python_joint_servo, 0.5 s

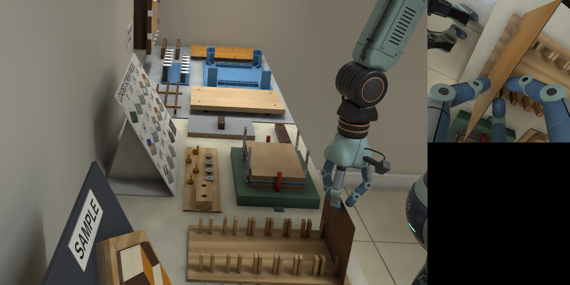R joints -24 17 138 -4 21 19, 296 131 138, 0 0 -100, 99 14 0, 24, tips 0 -20 147, 17 10 146, -17 10 146. Torso joints 321. Base. Camera 473 1139 671, 9 -91 -40, -99 -12 7
arm.servo_j([-0.413, 0.298, 2.410, -0.075, 0.367, 0.338])
arm.gripper.move(0.024)
arm.move_thumb(0.000, -0.020, 0.147)
arm.move_index(0.017, 0.010, 0.146)
arm.move_middle(-0.017, 0.010, 0.146)
torso.move(0.321)
base.move(0.000, 0.000, 0.000)

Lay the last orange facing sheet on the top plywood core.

arm.servo_j([-0.410, 0.312, 2.413, -0.076, 0.350, 0.336])
arm.gripper.move(0.015)
arm.move_thumb(0.000, -0.014, 0.147)
arm.move_index(0.013, 0.008, 0.146)
arm.move_middle(-0.013, 0.007, 0.146)
